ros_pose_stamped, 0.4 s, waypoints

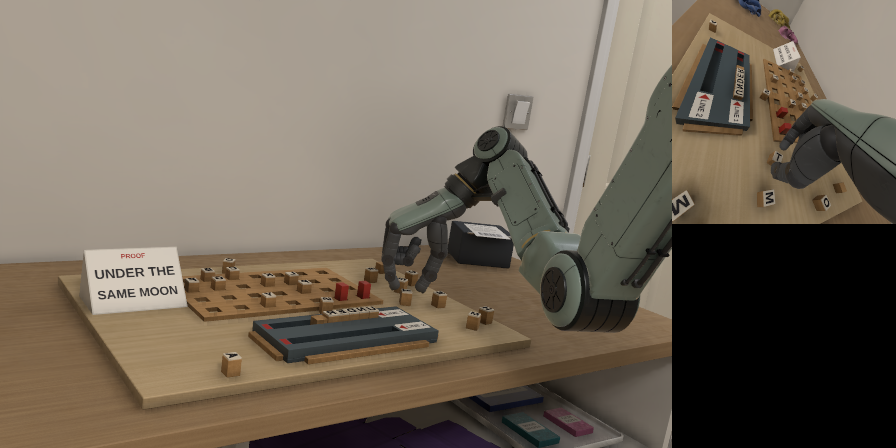R 596 -115 56, -1 0 -100, 62 79 0, 12, tips 19 34 148, 20 78 150, 8 53 89, -14 49 80. Camera -211 729 398, 75 -62 -22, -61 -78 12
pose: {position: {x: 0.5957, y: -0.1150, z: 0.0561}, orientation: {x: -0.326, y: -0.945, z: 0.001, w: 0.002}}
gripper: {position: 0.0124}
thumb: {thumb_x: 0.0194, thumb_y: 0.0340, thumb_z: 0.1482}
index: {index_x: 0.0204, index_y: 0.0784, index_z: 0.1501}
middle: {middle_x: 0.0080, middle_y: 0.0525, middle_z: 0.0893}
ring: {ring_x: -0.0136, ring_y: 0.0486, ring_z: 0.0798}

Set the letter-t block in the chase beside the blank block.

pose: {position: {x: 0.5964, y: -0.1146, z: 0.0467}, orientation: {x: -0.331, y: -0.944, z: 0.000, w: 0.001}}
gripper: {position: 0.0048}
thumb: {thumb_x: 0.0197, thumb_y: 0.0382, thumb_z: 0.1482}
index: {index_x: 0.0211, index_y: 0.0707, index_z: 0.1501}
middle: {middle_x: 0.0078, middle_y: 0.0519, middle_z: 0.0898}
ring: {ring_x: -0.0137, ring_y: 0.0488, ring_z: 0.0795}
